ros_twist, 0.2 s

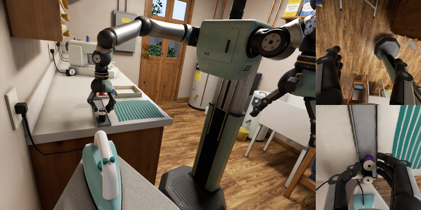R 667 -151 51, 1 0 -100, -99 12 -1, 36, tips 0 -27 145, 23 27 146, 0 27 146, -23 27 146. L 349 438 221, 0 0 -100, 0 -100 0, 126, tips 0 76 145, 23 -74 147, 0 -74 147, -23 -74 147. Base. Camera 855 566 391, -54 -75 -38, -84 53 12

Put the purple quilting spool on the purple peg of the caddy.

right_twist: {linear: {x: 0.001, y: 0.002, z: -0.007}, angular: {x: 0.00, y: 0.00, z: 0.00}}
right_gripper: {position: 0.033}
right_thumb: {thumb_x: 0.000, thumb_y: 0.008, thumb_z: 0.000}
right_index: {index_x: 0.000, index_y: -0.008, index_z: 0.000}
right_middle: {middle_x: 0.000, middle_y: -0.010, middle_z: 0.000}
right_ring: {ring_x: 0.000, ring_y: -0.008, ring_z: 0.000}
left_twist: {linear: {x: 0.000, y: 0.000, z: 0.000}, angular: {x: 0.00, y: 0.00, z: 0.00}}
left_gripper: {position: 0.126}
left_thumb: {thumb_x: 0.000, thumb_y: 0.000, thumb_z: 0.000}
left_index: {index_x: 0.000, index_y: 0.000, index_z: 0.000}
left_middle: {middle_x: 0.000, middle_y: 0.000, middle_z: 0.000}
left_ring: {ring_x: 0.000, ring_y: 0.000, ring_z: 0.000}
cmd_vel: {linear: {x: 0.000, y: 0.000}, angular: {z: 0.00}}
